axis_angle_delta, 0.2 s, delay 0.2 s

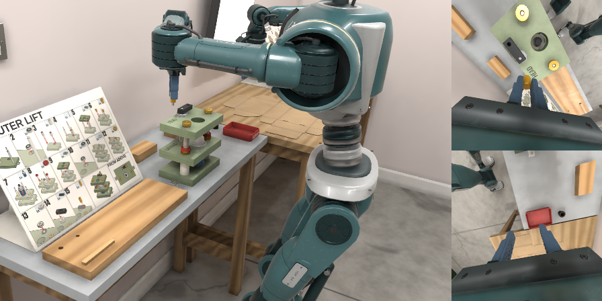R 301 -390 229, 0 0 -100, 99 -17 0, 50. L 465 -80 233, 1 0 -100, -51 86 -1, 16. Base. Camera -30 1163 687, 23 -88 -43, -96 -28 7

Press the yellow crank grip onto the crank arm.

right position: 0.0 0.0 0.0
left position: -2.4 -7.0 -0.6; rotation: -0.08 -0.03 1.00 4.2; gripper: 0.0
